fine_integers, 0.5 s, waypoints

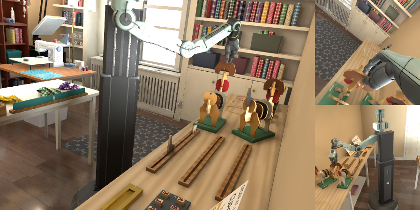R -113 723 433, 8 -5 -100, -79 61 -10, 3, tips 19 44 148, 31 66 150, 8 66 150, -13 51 67. Base. Camera 1537 -10 632, -94 16 -31, 13 99 11
-11287,72313,43348,-13609,27715,-1306,319,1919,4382,14811,3092,6618,14950,753,6603,14967,-1343,5121,6718,0,0,0

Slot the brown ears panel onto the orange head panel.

-11239,72229,41339,-13944,27600,-723,0,2138,6681,13916,2867,5621,14579,683,5405,14370,-1341,5124,6710,9,-1,-5
